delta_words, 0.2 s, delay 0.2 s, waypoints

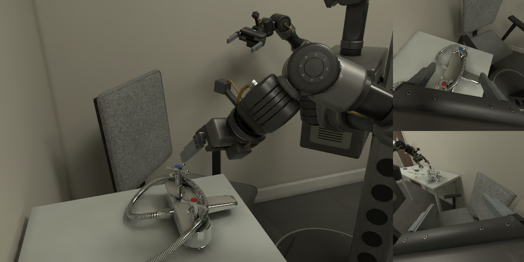R 183 241 1468, -61 23 -76, -79 -24 57, 110. L 17 325 631, -47 70 54, 85 19 49, 102. Base. Camera 520, -1 40 92, 100 3 0

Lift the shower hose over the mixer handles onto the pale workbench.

R right 1 up 1 L left 4 down 61 away 38 tipnear 12 cw 6 tipleft 8 close 47 B500500499
